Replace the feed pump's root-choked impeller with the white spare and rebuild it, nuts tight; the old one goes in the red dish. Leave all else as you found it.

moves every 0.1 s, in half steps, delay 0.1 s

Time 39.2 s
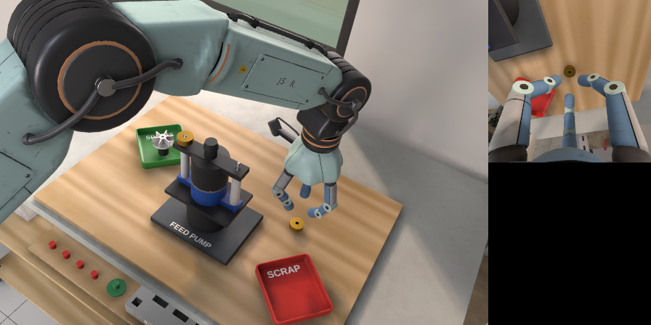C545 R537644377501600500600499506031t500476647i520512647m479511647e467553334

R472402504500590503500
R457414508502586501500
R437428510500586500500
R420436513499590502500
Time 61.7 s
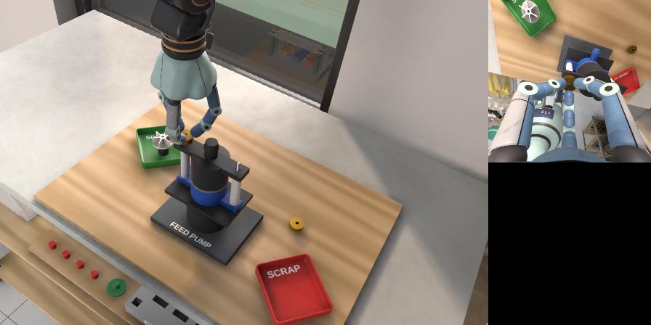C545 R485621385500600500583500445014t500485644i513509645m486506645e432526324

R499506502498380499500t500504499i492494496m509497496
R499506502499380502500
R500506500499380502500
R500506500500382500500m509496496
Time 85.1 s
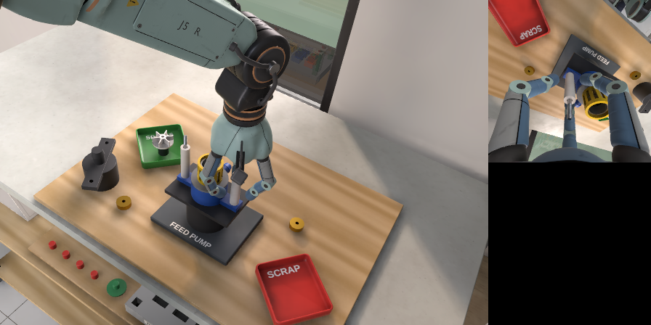C545 R507636372500600500415500553035t500475647i522513647m478513647e445532327

Rt500513500i489494500m511494500
hold
Rt500502499i498499499m503498499
Rt500504498i495497497m505497497
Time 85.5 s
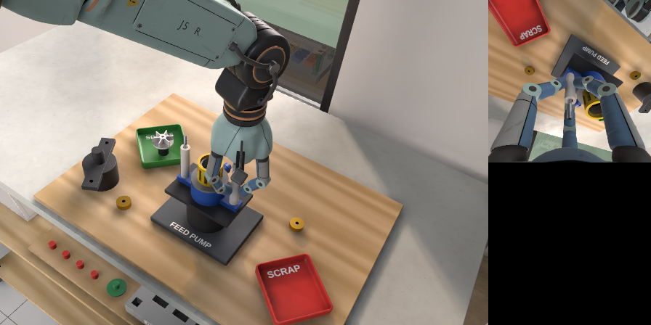C545 R507636372500600500415500553013t500486647i513508647m487508647e445532327

Rt500507496i491494495m509494495
Rt500509496i489493494m511494494
R500492500
R500478500t500508496
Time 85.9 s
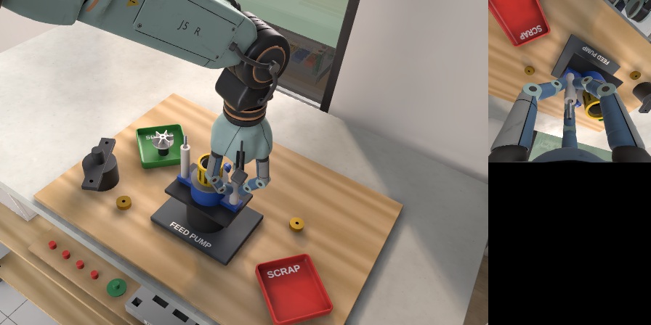C545 R507636372500600500415500553010t500488646i512507646m488507646e445532326

R500452500
R500420500
R498402499
R498400499
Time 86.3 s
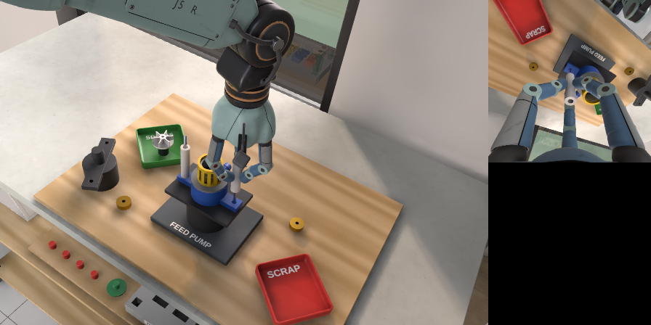C545 R507623372500600500415500553010t500488646i512507646m488507646e441529323

R503412500
R507436498
R516474495
R526516495
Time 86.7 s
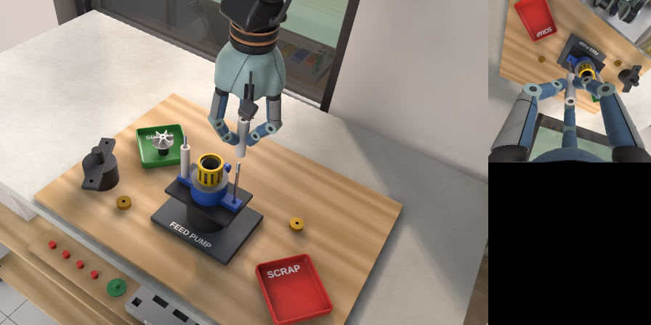C545 R508606371500600500415500553010t500488646i512507646m488507646e440527321

R535556494
R544588491
R552606487
R555614486
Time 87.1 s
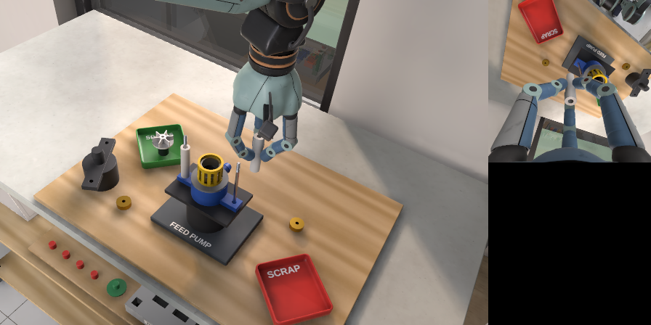C545 R518623369499600500415500553010t500488646i512507646m488507646e449533325

R548616489
R539618492
R524608495
R511592498
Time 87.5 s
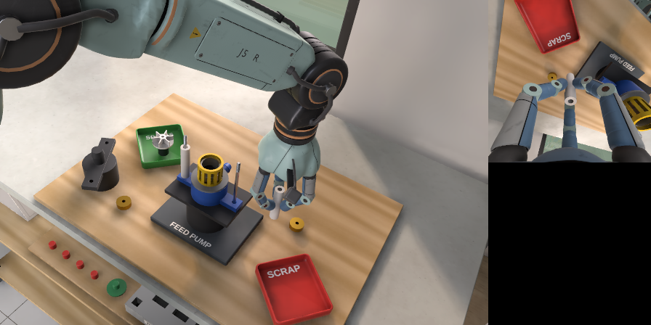C545 R526648367499600500415499553010t500488646i512507646m488507646e460544330

R502568501
R500544500
R500522500
hold
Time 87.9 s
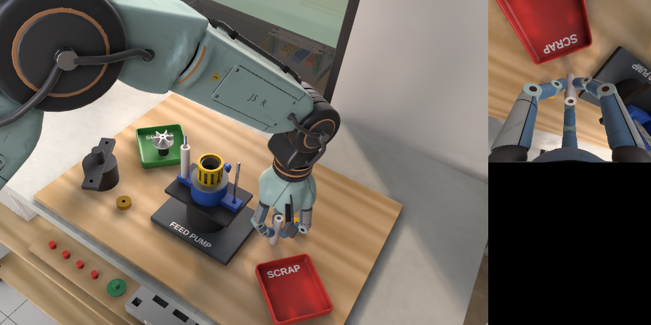C545 R527659367500600500415500553010t500488646i512507646m488507646e464548332

hold
Rt500506497i492495495m508496496
Rt500502499i497498499m503499499
Rt500499500i501501500m499501500
Rt500497500i503502500m497502500
R500502500t500495500i504503500m496502500
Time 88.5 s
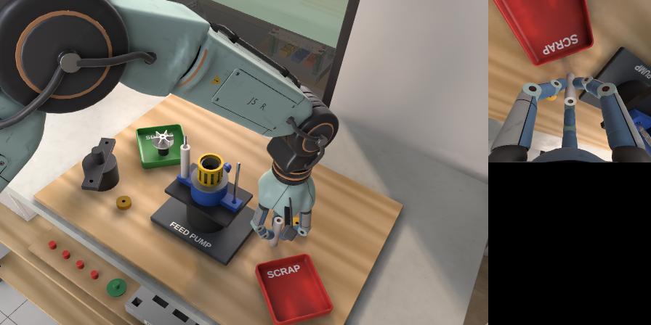C545 R527659367500600500415500553013t500486646i513507647m487507646e464548332

Rt500490500i508505500m491505500
Ri506504500m494504500
Rt500495500i504502500
hold
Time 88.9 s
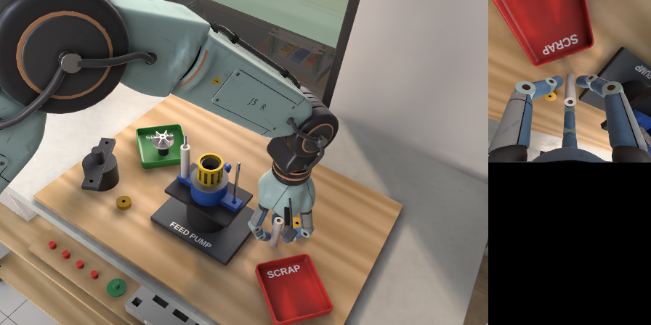C545 R527659367500600500415500553031t500477646i520512646m480512646e464548332

hold
R500496500
R500478500
R500454500500496500500
R500420500500480500500
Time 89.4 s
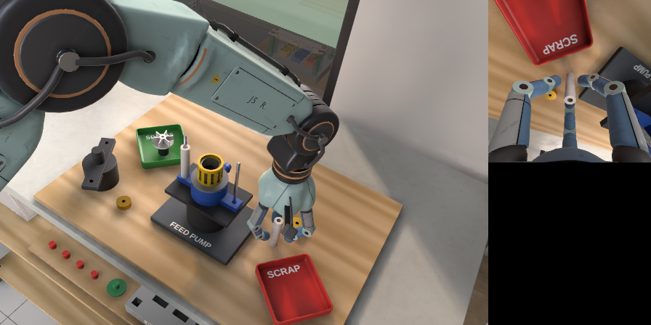C545 R527654367500600500415500552031t500477646i520512646m480512646e462546331

R498392499500464500500
R493386500500458500500
R488390503500458500500
R474408511500460500500
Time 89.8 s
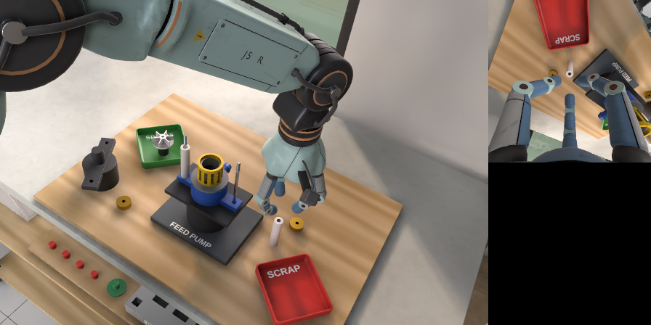C545 R525630368500600500403500525031t500477646i520512646m480512646e455538326

R458424519499464502500
R438442529499462502500
R420458537500460500500
R402474544500456500500
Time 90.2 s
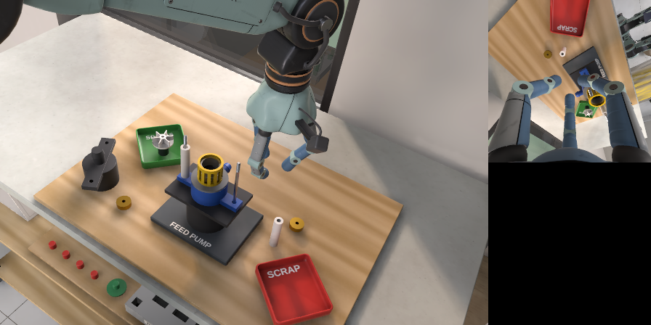C545 R515618372500600500400500500031t500477646i520512646m480512646e444531324

R391486548500454500500
R391498548499454502500
R402508544499456502500
R433520530502468501500
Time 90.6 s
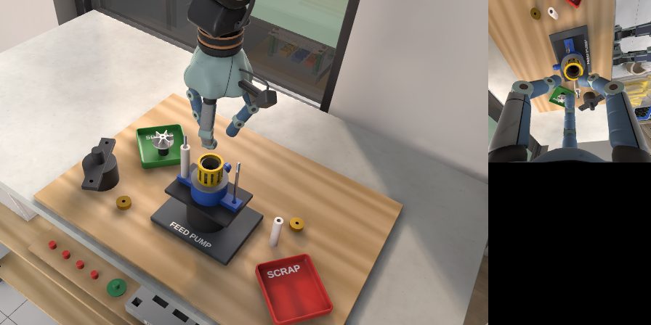C545 R492615383501600500406500465031t500477646i520512646m480512646e433526323

R466526515502482501500
R488516506499490502500
hold
hold
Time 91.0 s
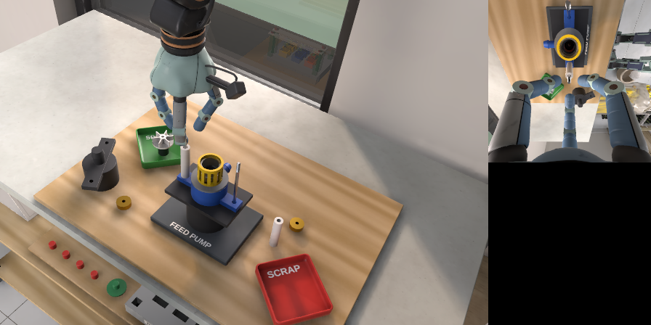C545 R485619386500600499412500453031t500477646i520512646m480512646e432526324

hold
R501522498
R502544501
R502562501
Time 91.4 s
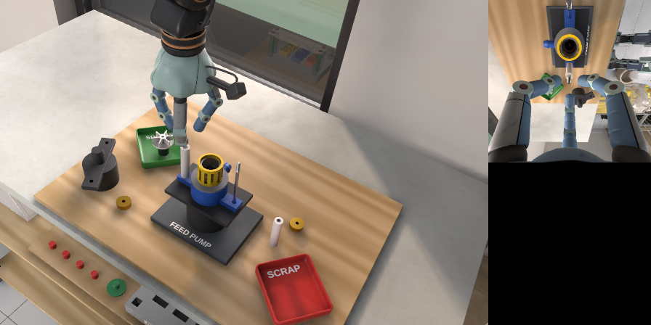C545 R485622385500600500412500453031t500477646i520512646m480512646e433527325

R502570501
R502554501
R500534500
R498516499
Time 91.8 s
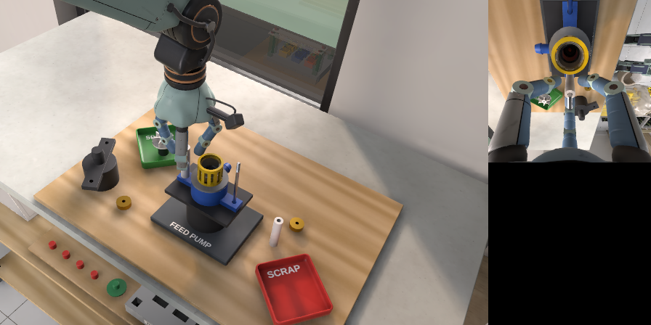C545 R485635386500600499412500453031t500477646i520512646m480512646e436530329

hold
hold
Rt500506500i495497500m504497500
Rt500512500i490494500m510494500
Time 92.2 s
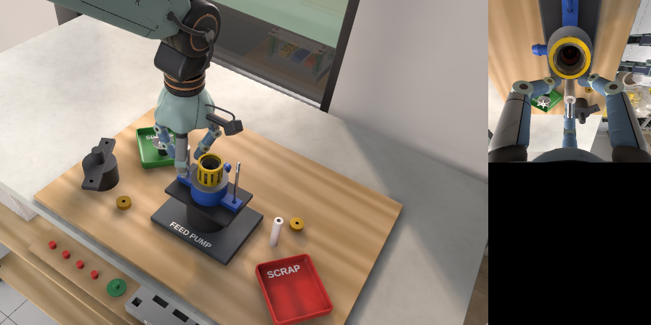C545 R485636386500600500412500453026t500479647i518511647m481511646e436530329

Ri490494500
Rt500502499i497498499m503498499
Rt500505497i493496496m507496496
Rt500508496i489494494m510494494
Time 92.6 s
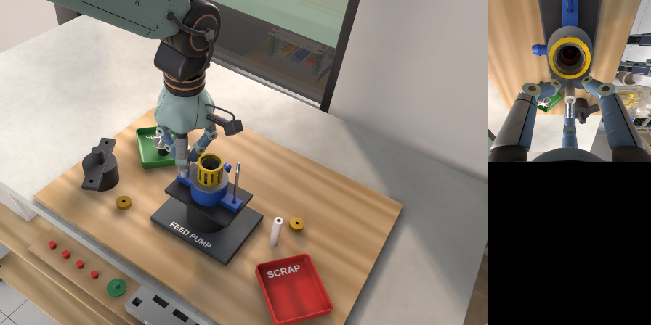C545 R485636386500600500412500453013t500486646i513507646m487507646e436530329

R500498500
R500488500
R500470500
R500442500i490494494
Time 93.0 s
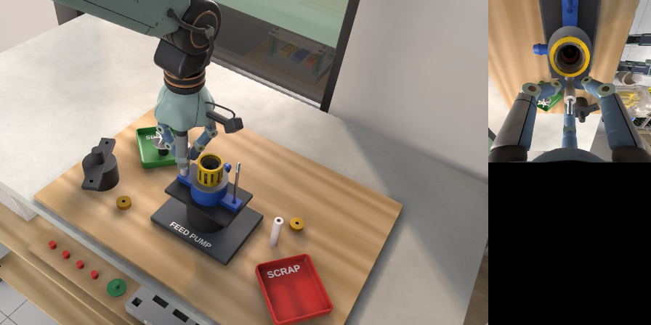C545 R485633386500600500412500453011t500487646i512507646m488507645e435529328

R500418500
R501404498
R501404498
R500422500
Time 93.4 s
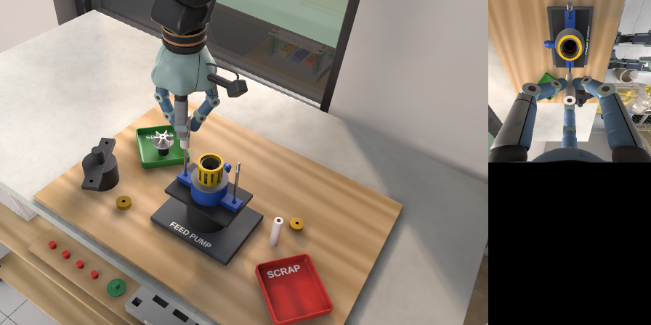C545 R485613386500600500412500453011t500487646i512506646m488507645e431525323

R500444503500500500500
R506478512
R510514523
R517550538
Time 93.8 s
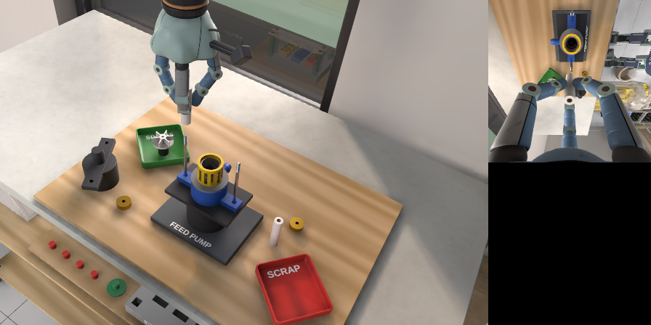C545 R486608388500600500412500453011t500487646i512506646m488507645e432526323

R521574548
R524590555
R526598559
R527600560
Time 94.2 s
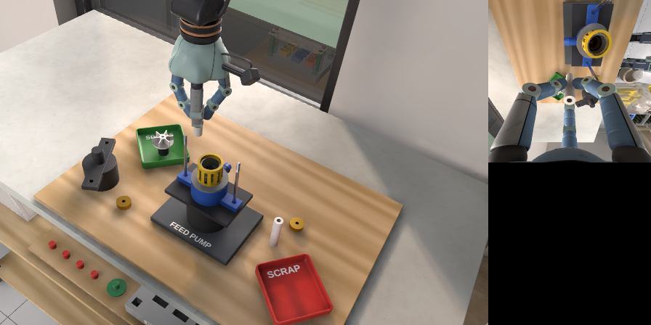C545 R492629401500600499412499453011t500487646i512506646m488507645e440535336

R529602562
R527598560503500500500
R524592555
R517582540
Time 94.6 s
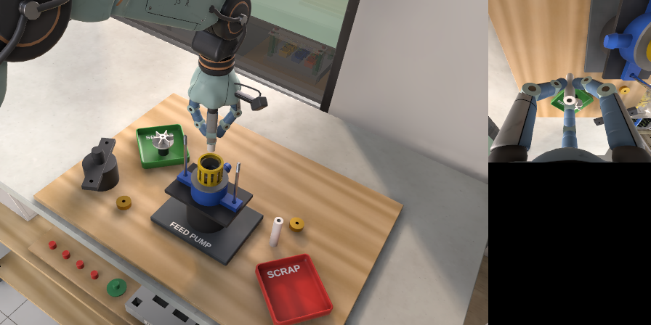C545 R497648413499600500412499453011t500487646i512506646m488507645e449551349

R512568527
R506546512
R502528504
R500512500i491494495m509496496
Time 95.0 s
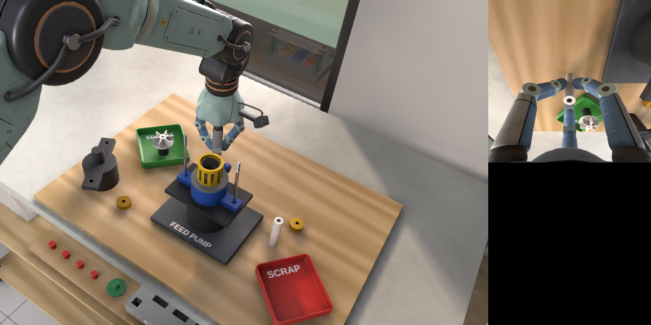C545 R499659416500600500412500453011t500487646i512506646m488507645e452558353

R500504500
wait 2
Rt500504498i495497498m505498498
Rt500501500i499500500m500499500
Rt500498500i502501500m498501500
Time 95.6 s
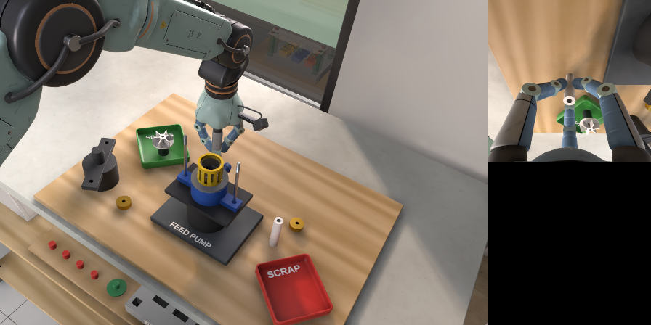C545 R499659416500600500412500453011t500487646i512507646m488507646e452558353

Rt500495500i503502500m496502500
Rt500488500i509505500m491506500
Rt500476500i520512500m480512500
Rt500472500i525514500m476514500
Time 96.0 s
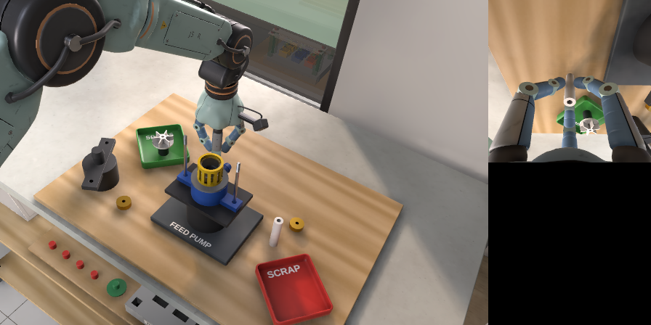C545 R499659416500600500412500453033t500474646i520512646m479512646e452559353

Rt500479500m481511500
Rm489506500
hold
Ri502501500
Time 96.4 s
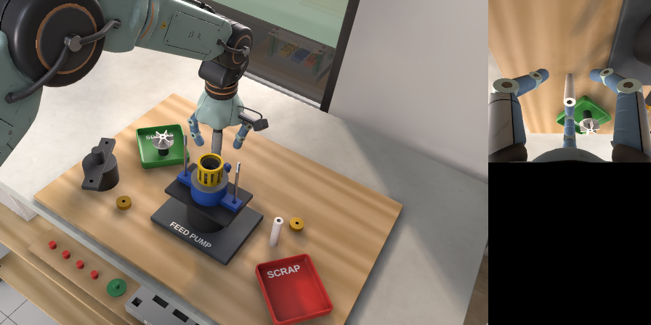C545 R499659416500600500412500453076t500454646i540523646m460523646e452559353

hold
R500490500500502500500
R500472500500506500500
R500444497500514500500
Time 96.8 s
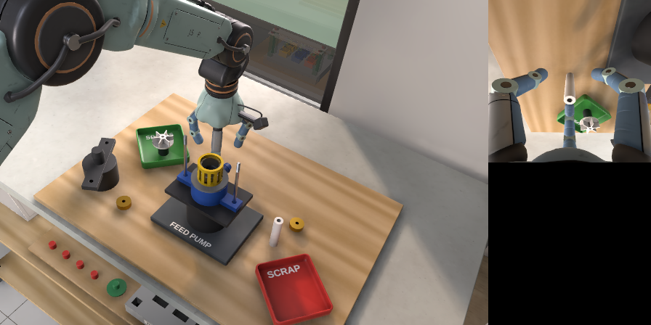C545 R499657416500600500411500455076t500454646i540523646m460523646e452557352

R499416494500520500500
R498404489500522500500
R498410476499522502500
R497422460499522502500
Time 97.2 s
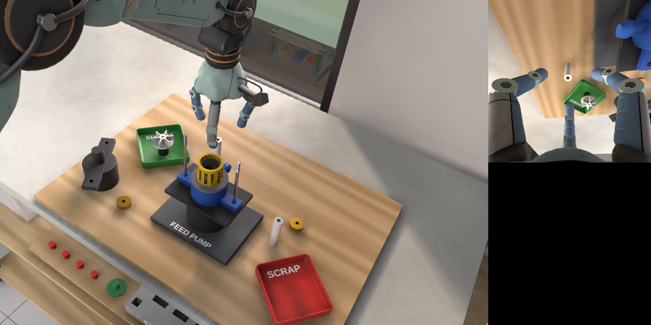C545 R498638413500600501405500470076t500454646i540523646m460523646e448549347

R498432443500522500500
R495444426500522500500
R493456412499524502500
R495466404499524502500
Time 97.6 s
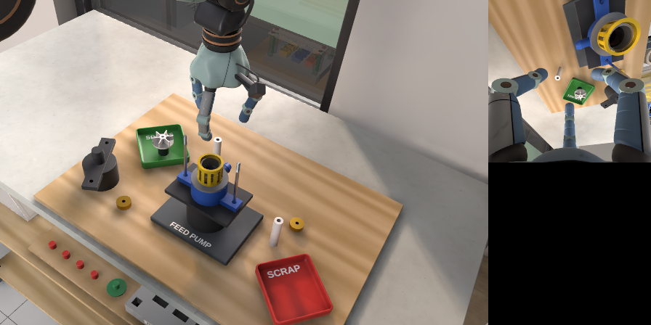C545 R497625398500600501401500487076t500454646i540523646m460523646e443536335

R495472401497524500500
R494478415497520500500
R495484444499514502500
R499492472500508500500
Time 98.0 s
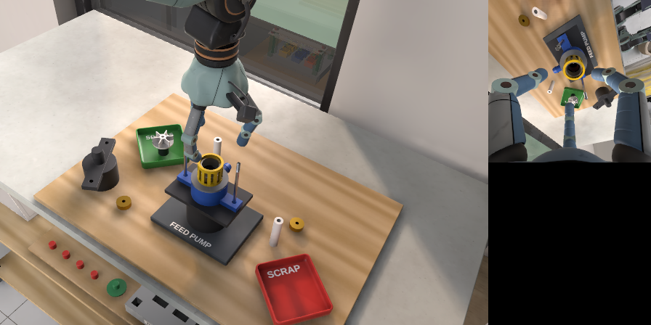C545 R496619379500600501400500503076t500454646i540523646m460523646e436527324

R501498488
hold
hold
hold
R500516500
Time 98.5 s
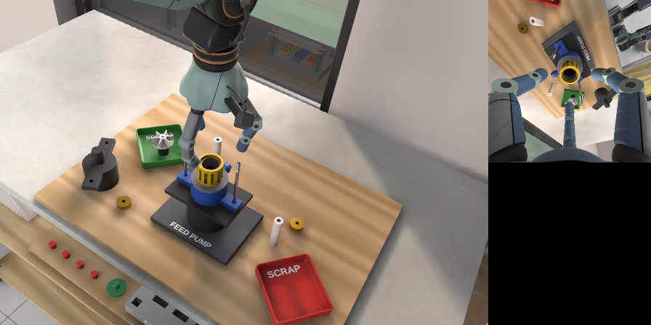C545 R496619379500600501400500504076t500454646i540523646m460523646e436527323

R500536500
R500562503
R500582503
R502580501
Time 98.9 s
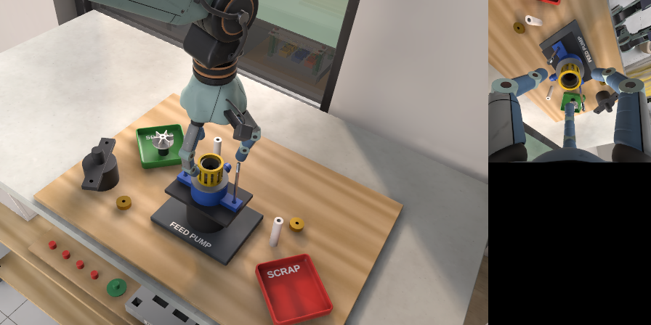C545 R496630379500600501400500503076t500454646i540523646m460523646e439529326

R500564500
R500544500500500500500
R500526500
R500512500
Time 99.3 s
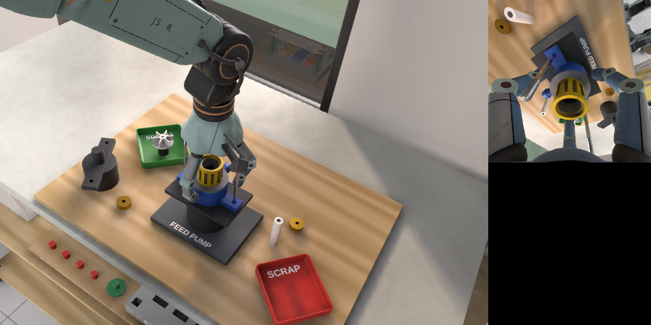C545 R496642379500600500400500503076t500454646i540523646m460523646e442532329

hold
hold
Rt500506500i495497500m505497500
Rt500512500i490494500m510494500
Rt500512500i490494500m510494500
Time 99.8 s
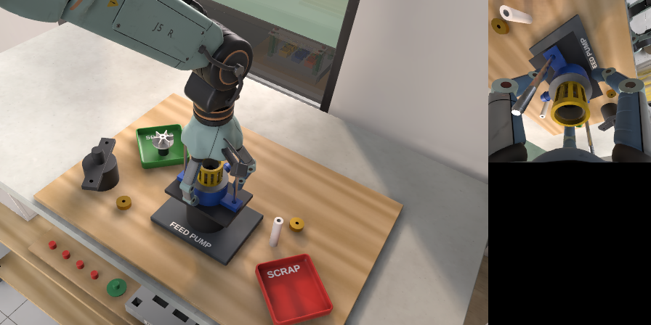C545 R496643379500600500400500503072t500456646i538522646m462522646e442533330

Rt500512500i490494500m510494500
Rt500501499i498499499m502499499
Rt500505498i492496498m507496498
Rt500509497i487493496m513493496
Rt500511497i486492496m514492496
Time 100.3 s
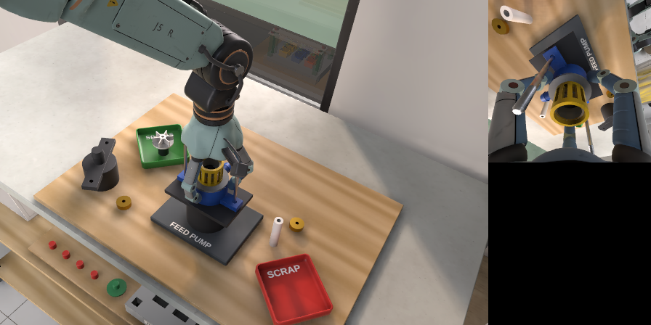C545 R496643379500600500400500503058t500463646i533519647m468518646e442533330

hold
R500490500m513493496
R500478500
R500460500
R498440499
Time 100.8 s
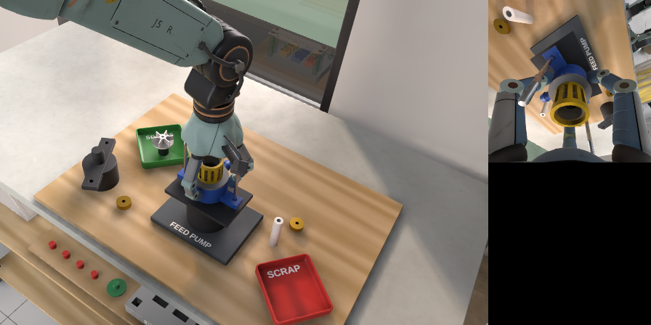C545 R496640379500600500400500503058t500464646i533519647m468518646e441531328

R498418499
R500406500
R500410500
R502424501
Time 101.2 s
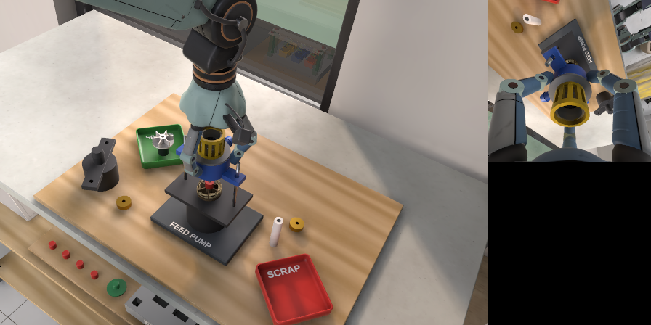C545 R496622379500600501400500503058t500464646i533519647m468518646e436527323

R507450510499504502500
R516478522500508500500
R528508536500512500500
R536532549500516500500
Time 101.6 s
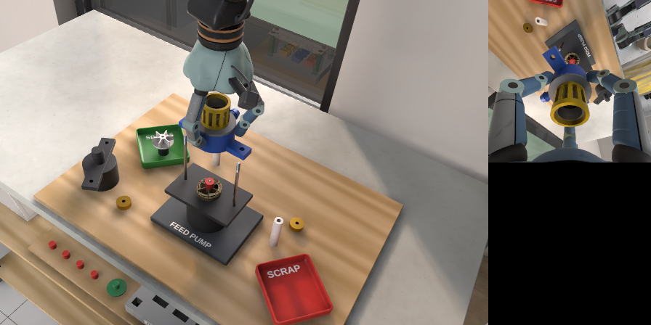C545 R499614383500600500400500509058t500464646i533519647m468518646e438529325

R546552562500522500500
R553562572500526500500
R553568572500528500500
R548574566501528498500
